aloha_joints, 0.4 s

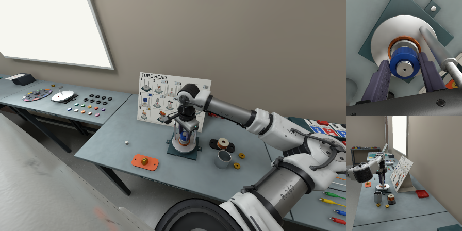R joints 39 97 -77 127 -77 96 -64, 577 157 97, 0 0 -100, 44 90 0, 41. Torso joints 596. Base. Camera 244 39 544, 65 35 -68, 47 -88 0
[0.687, 1.689, -1.350, 2.223, -1.347, 1.673, -1.125, 0.37, 0.596, 0.000, 0.000, 0.000]

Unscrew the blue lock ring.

[0.691, 1.716, -1.361, 2.221, -1.332, 1.650, -0.889, 0.51, 0.596, 0.000, 0.000, 0.000]
